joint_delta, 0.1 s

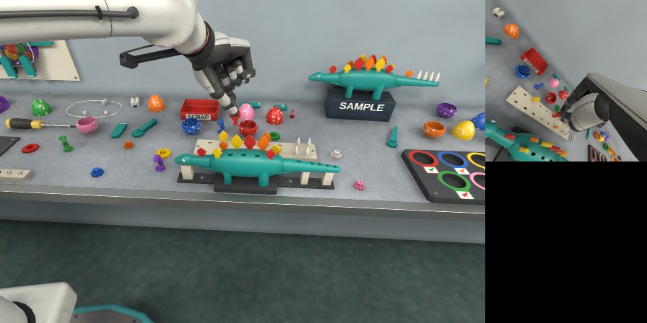R joints 63 2 94 13 53 -81, 406 -514 165, 0 -35 -94, 97 -24 9, 0, tips 19 58 175, 24 76 177, 9 63 89, -14 60 80, -31 59 72. Torso joints 261. Base. Camera -174 -465 491, 75 -10 -65, -12 -99 1

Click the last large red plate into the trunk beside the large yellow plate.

R544458512494559458500t509544477i509457475m500500500r500500500l501500500 B500500500
